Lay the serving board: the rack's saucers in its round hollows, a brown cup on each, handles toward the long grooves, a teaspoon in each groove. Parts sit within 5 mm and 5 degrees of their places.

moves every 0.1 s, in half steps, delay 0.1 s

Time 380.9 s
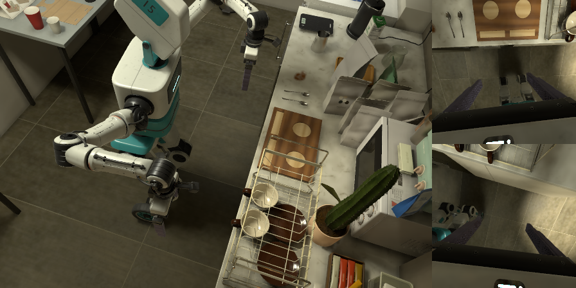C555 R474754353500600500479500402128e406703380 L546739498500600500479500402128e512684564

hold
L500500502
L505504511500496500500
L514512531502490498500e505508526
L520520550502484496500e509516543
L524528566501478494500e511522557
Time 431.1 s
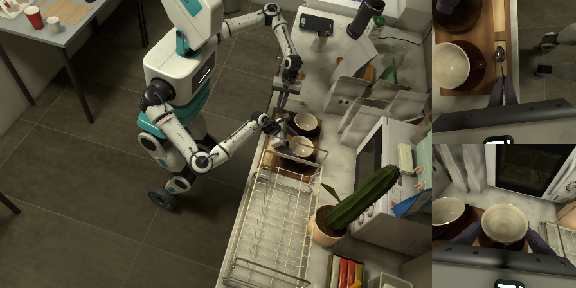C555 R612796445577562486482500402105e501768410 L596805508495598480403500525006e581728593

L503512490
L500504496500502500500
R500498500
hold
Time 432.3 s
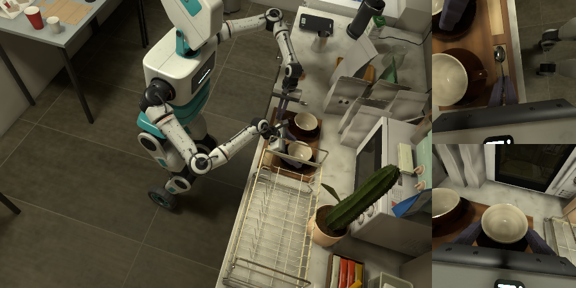C555 R612804445577562486483500401105e499772411 L597811504494598480405501530006e583731590

L500504500500500500510
L500502500500500500505
hold
hold
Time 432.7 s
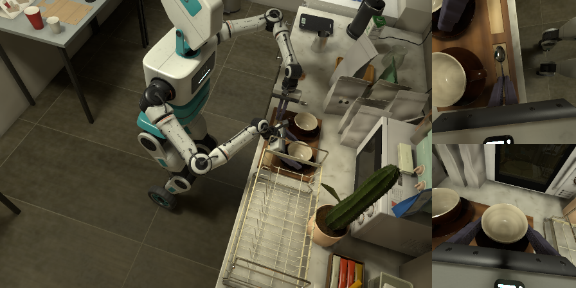C555 R612804445577562486483500401121e499772411 L597812505494598480405500530006e583731590

hold
hold
hold
hold
R486484502 L498478500
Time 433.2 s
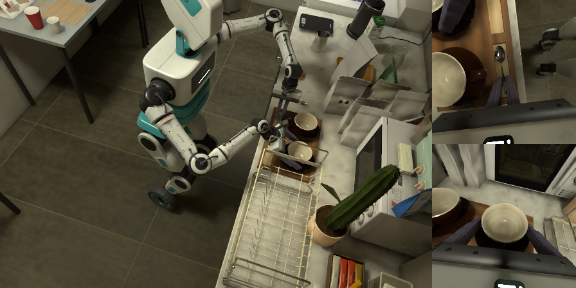C555 R612805445577562486483500401121e499772411 L597812505494598480405500530011e583731590

R472468505 L500458500e495476505
R466466506500500502500 L503460506500492500500
R463476507 L505474511502482500500
R453488508503498506500e481488480 L510478519502472500500
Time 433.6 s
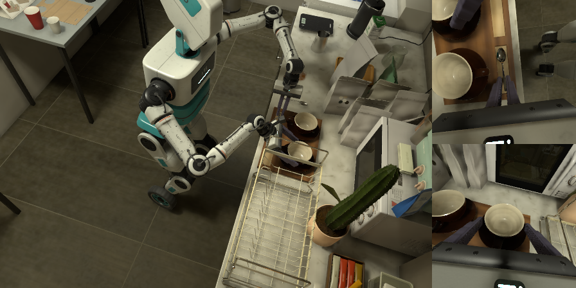C555 R606799446577562487483500401121e497771409 L597805505495598480403501526011e582728591

R437496510503498508500e475490477 L513478525500466500500
R419496512501498510500e469492474 L515480526500464500500
R405496516504496514500 L516486528500464500500
R399492512504492520500 L518490528500464500500
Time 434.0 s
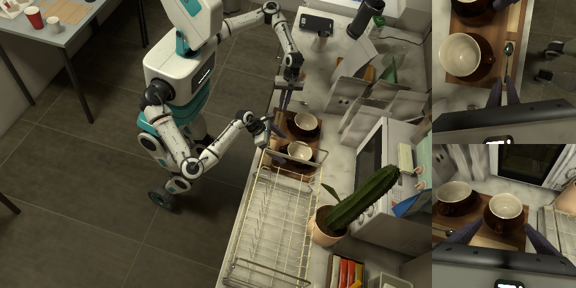C555 R590797448573567489485501401121e492769403 L600801511501598479400501501011e580726596

R394488509503490524500 L518494530500464500512
R394486503503488526500 L520498530500464500500
R393486495503488528500 L520502532500464500500
R399488480501488526500 L518502532500464502500e490496519
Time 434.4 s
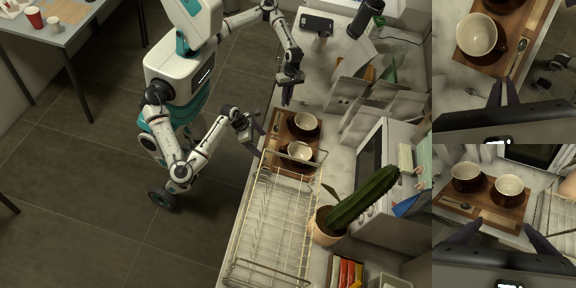C555 R567794449561579496492501400121e483765397 L604800517506598480404501473011e577726601

R405488467501486522500 L520502532502464500500
R409490463500488516500 L520502532502464500500
R415494464499492510500 L518506534500464500500
R431496476498496504500 L520506534500462500500
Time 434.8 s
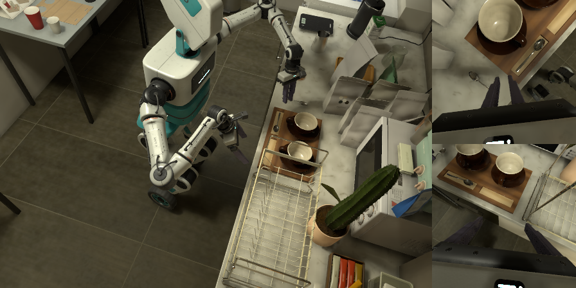C555 R546792443550586501501501400121e467759390 L609800525511598483415500447023e575725606

R450498486500498500500 L520508532500464500500
R473500493 L520510532500464500500
L516512530500464500500
L516516528500464500500e495498507
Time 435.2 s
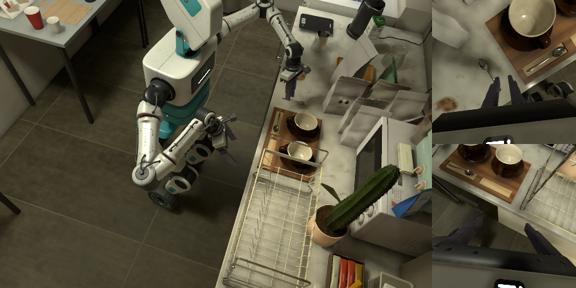C555 R537792440550587502502501400121e453756388 L613802532515598486434500425023e574727609

Re500494498 L515518526500464500500
L515516524502464498500
L513520523502466500500
L510524515500476500500
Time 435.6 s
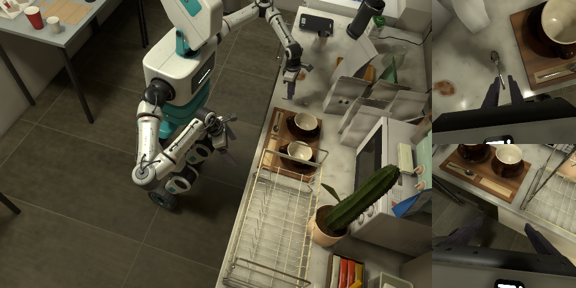C555 R537792440550587502502501400121e453755388 L616806538519598492457501410023e573727611

L505522509500486500500
L503512506
L500504502
hold
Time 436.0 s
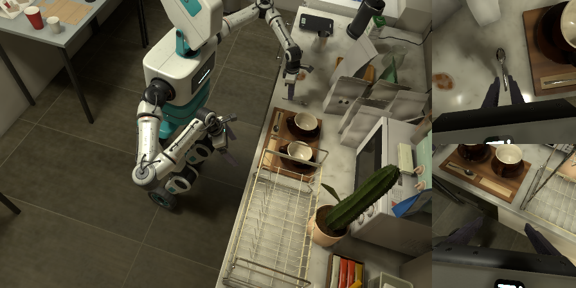C555 R537792440550587502502501400121e453755388 L617810540520598493465501406023e573728611

hold
L500516498498500500500
L500530498
L502528500
L502518500
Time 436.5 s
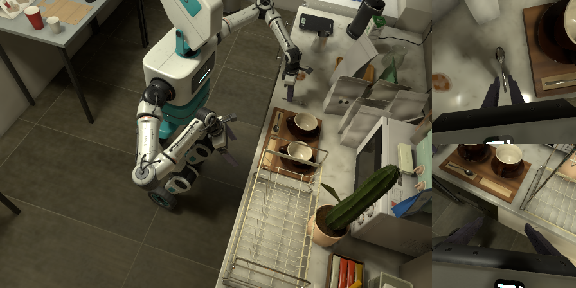C555 R537792440550587502502501400121e453755388 L617813539519598493465500406023e573730611

hold
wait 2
L500500500500500500476
hold
hold
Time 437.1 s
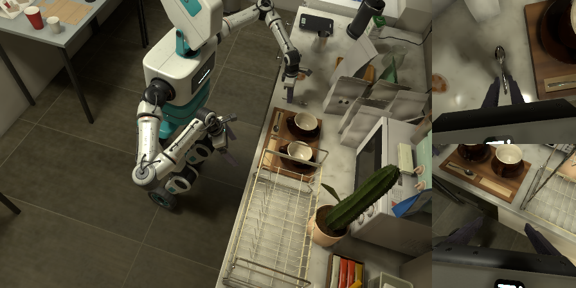C555 R537792440550587502502501400121e453755388 L617815539519598493465500406023e574730610

hold
hold
hold
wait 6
L498490498500502500500
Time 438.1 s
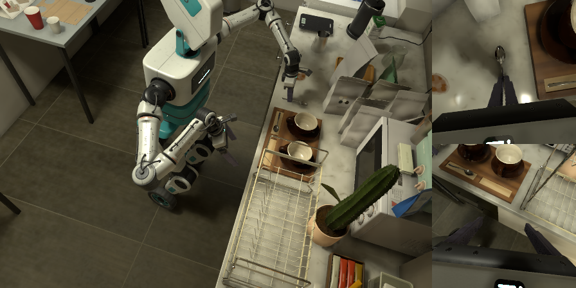C555 R537792440550587502502501400121e453755388 L617815539519598493465500406006e574730610

L495470495500506500500
L486454488500514498500
L475446477500526498500
L466444470498534498500
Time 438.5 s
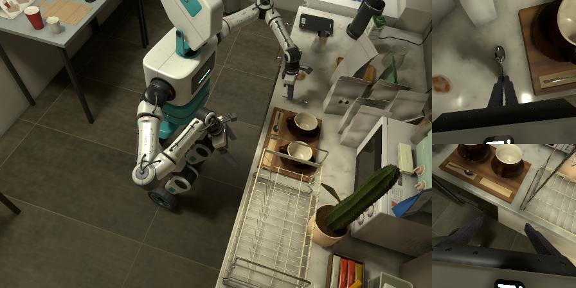C555 R537792440550587502502501400121e453755388 L616810538520598491460500408006e573729611

L459444463498536498500e494478501
L456446455498538498500e499474492
L454450449500538498500
L453458445500538498500
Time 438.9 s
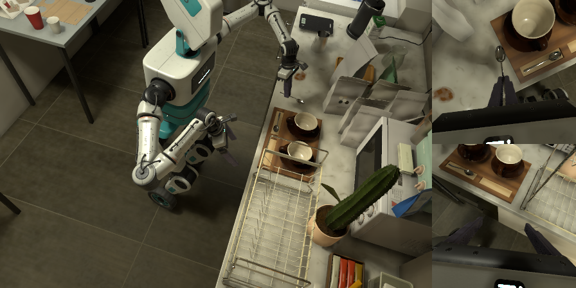C555 R537792440550587502502501400121e453755388 L607797530518597485437500423006e572725611

L455468441498538498500
L458478437498538500500
L462490432500538500500e518482451
L465502428500538500500e519482441
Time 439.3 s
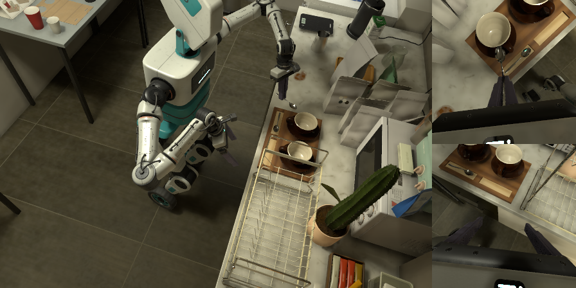C555 R537792440550587502502501400121e453755388 L597790517514597480417500444006e575721605

L467508425500538502500
L468512423500538502500
L468516423500538500500
L470520423500538500500
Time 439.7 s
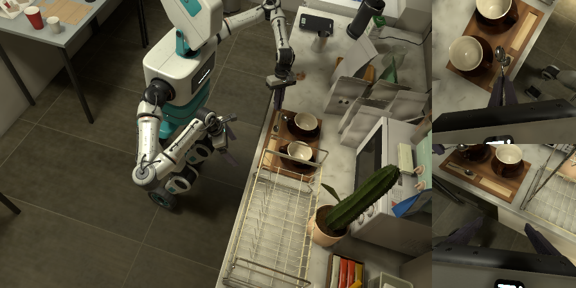C555 R537792440550587502502501400121e453755388 L590791500507597478404500471006e580718590

L472522421502538500500e513504422
L476526418502538498500e510508416
L481530414500538498500e507520410
L487536411500536500500e503530409
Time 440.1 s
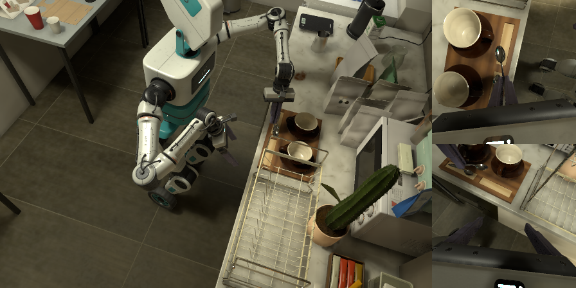C555 R537792440550587502502501400121e453755388 L584796483501598479400501500006e583720572

L493542412500536500500e497536408
L499544426500532500500e493536422
L502540449500522500500
L503526473500512498500
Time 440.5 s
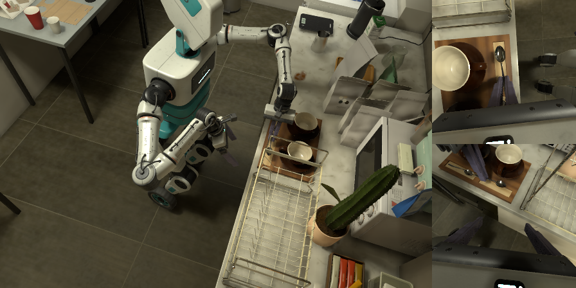C555 R537792440550587502502501400121e453755388 L582805464494598480404500528006e582728552

L503512492
R500500500
L500500502
hold
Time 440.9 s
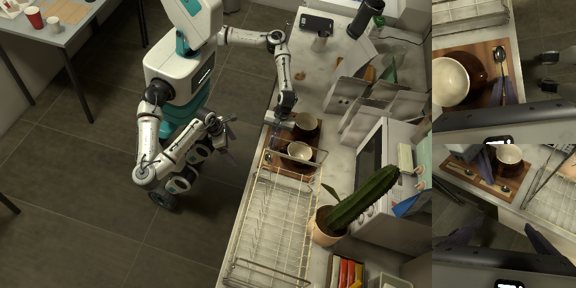C555 R537792440550587502502501400121e453755388 L582809461494598481406500533006e582730548

hold
L502508502498498502500
L504516502498496502500
L504516500
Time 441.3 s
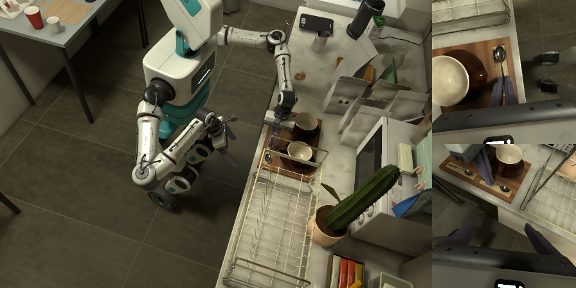C555 R537792440550587502502501400121e453755388 L582810461493598480405500532006e582731548

L502510500
L500506500
L500504500500500500510
L500502500500500500505
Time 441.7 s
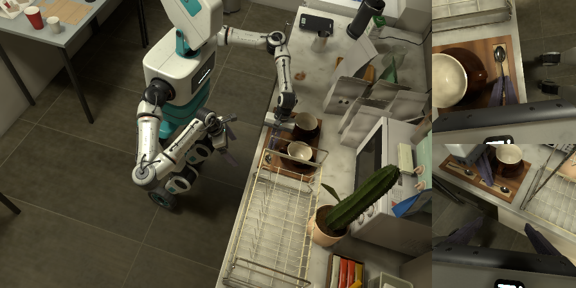C555 R537792440550587502502501400121e453755388 L583812461493598480405500531006e582732548

hold
hold
hold
hold
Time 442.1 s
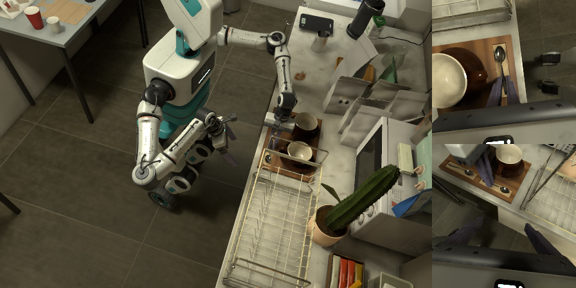C555 R537792440550587502502501400121e453755388 L583812461493598480405500531011e582733548

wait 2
L500476500
L500452500
L498436504
L493432511e495460513
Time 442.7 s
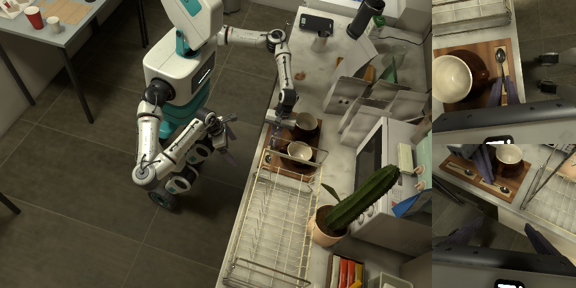C555 R537792440550587502502501400121e453755388 L582805461493598480405500531011e582730549

L481434526
L467444546502500500540
L459456563500500500540
L452466570500500502540
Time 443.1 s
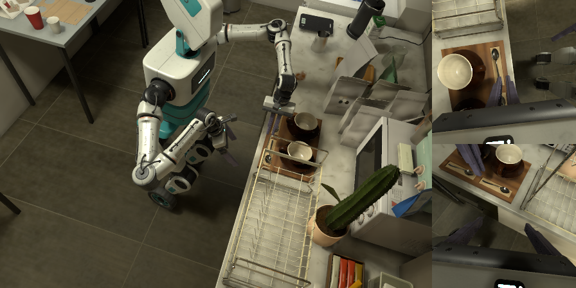C555 R537792440550587502502501400121e453755388 L577792468494598480405500531011e582722555

L450470573500500502540e498472567
L452472570502500502540
L459478559502500502540
L471484542502500502538
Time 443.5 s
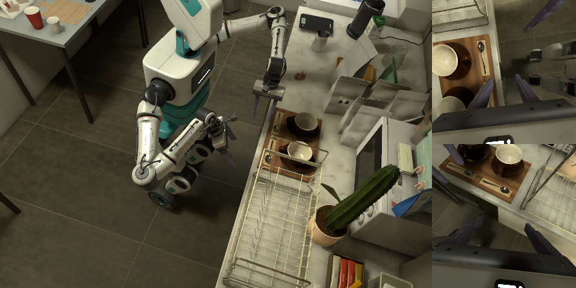C555 R537792440550587502502501400121e453755388 L567785484494598480405500531072e581716571

L486492520
L495498507
hold
hold
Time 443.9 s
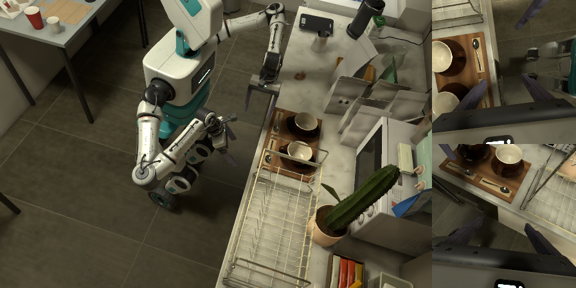C555 R537792440550587502502501400121e453755388 L564783488493598480405500531100e581715575

hold
hold
hold
hold
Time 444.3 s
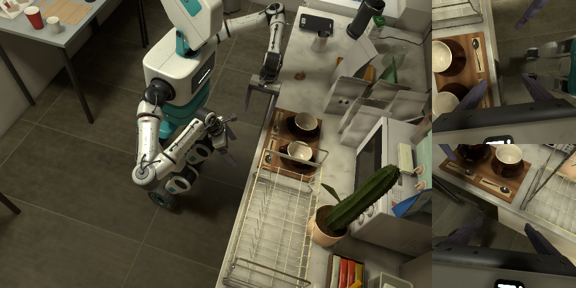C555 R537792440550587502502501400121e453755388 L564783488493598481405499531100e581715575

hold
hold
hold
hold
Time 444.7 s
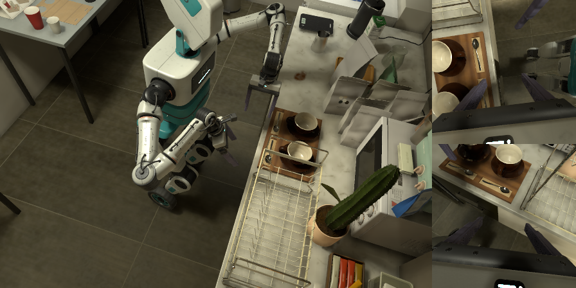C555 R537792440550587502502501400121e453755388 L564783488493598481405499531100e581715575

done
